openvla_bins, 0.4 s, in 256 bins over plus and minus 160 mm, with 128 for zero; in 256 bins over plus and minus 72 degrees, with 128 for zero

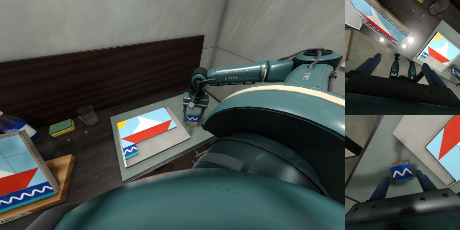R 106 -2 596, 1 68 73, -99 -11 11, 72. L -391 -15 189, 0 70 72, 71 -51 49, 110. Base. Head -45 46. Camera 500, 0 -69 -72

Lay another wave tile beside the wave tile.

128 138 138 128 126 126 168 128 128 128 128 128 128 255 128 128 128 128 128
